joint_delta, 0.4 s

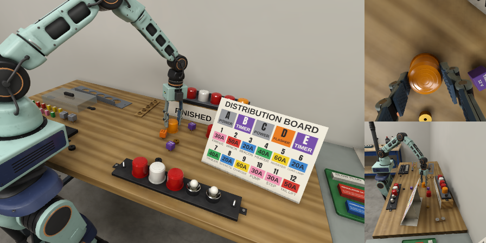R joints 23 51 -10 85 11 46 -86, 524 -277 49, -1 1 -100, 75 -66 -1, 52. Torso joints 435. Base. Camera -302 -611 558, 82 29 -49, 37 -93 8

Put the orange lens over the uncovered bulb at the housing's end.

R507464497512493524495495 B500500500
